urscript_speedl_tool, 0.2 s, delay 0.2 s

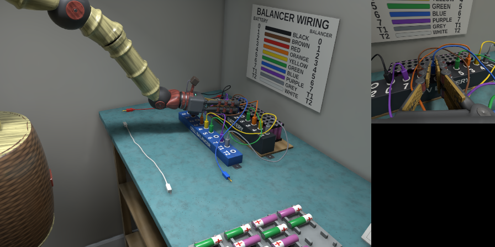R 176 475 1079, 97 18 16, 16 -1 -99, 10. Base. Camera 576, 0 45 89, 100 0 0

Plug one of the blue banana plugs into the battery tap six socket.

speedl(in_tool([0.000, 0.000, 0.000, 0.00, 0.00, 0.00]), a=5)
rq_move(206)
set_base([0.000, 0.000, 0.00])
